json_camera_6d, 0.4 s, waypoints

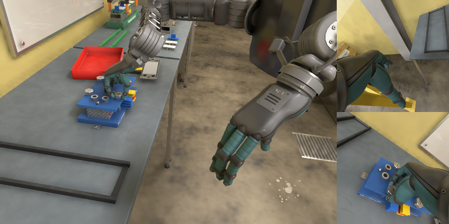R -172 -60 876, -5 83 56, -96 -20 22, 21, tips 16 27 124, 24 62 125, 6 63 123, -10 40 62. L 129 77 442, -5 83 56, 85 -26 46, 96, tips 15 12 123, 21 -106 124, 4 -106 125, -12 -107 122. Base. Camera 533, 5 -83 -56
{"right": {"position": [-0.172, -0.060, 0.876], "rotation": [-0.292, 0.525, -0.800, -0.955, -0.201, 0.217], "gripper": 0.021, "thumb": [0.016, 0.027, 0.124], "index": [0.024, 0.062, 0.125], "middle": [0.006, 0.063, 0.123], "ring": [-0.010, 0.040, 0.062]}, "left": {"position": [0.129, 0.077, 0.442], "rotation": [-0.529, -0.499, 0.686, 0.847, -0.259, 0.464], "gripper": 0.096, "thumb": [0.015, 0.012, 0.123], "index": [0.021, -0.106, 0.124], "middle": [0.004, -0.106, 0.125], "ring": [-0.012, -0.107, 0.122]}, "base": [0.000, 0.000, 0.000]}

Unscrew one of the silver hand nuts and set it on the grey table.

{"right": {"position": [-0.172, -0.058, 0.879], "rotation": [0.544, 0.488, -0.683, -0.838, 0.280, -0.467], "gripper": 0.006, "thumb": [0.017, 0.054, 0.115], "index": [0.022, 0.051, 0.121], "middle": [0.006, 0.057, 0.121], "ring": [-0.010, 0.041, 0.059]}, "left": {"position": [0.129, 0.077, 0.443], "rotation": [-0.529, -0.499, 0.686, 0.847, -0.259, 0.464], "gripper": 0.096, "thumb": [0.015, 0.012, 0.123], "index": [0.021, -0.106, 0.124], "middle": [0.004, -0.106, 0.125], "ring": [-0.012, -0.107, 0.122]}, "base": [0.000, 0.000, -0.001]}
